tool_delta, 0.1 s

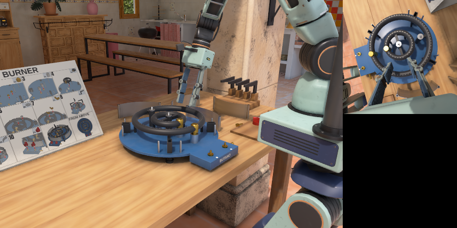R 56 317 1029, -25 94 -23, -68 0 74, 50. Base. Camera 462, 0 34 94, 100 0 0

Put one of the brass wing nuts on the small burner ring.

R436491481509488472500 B500500500
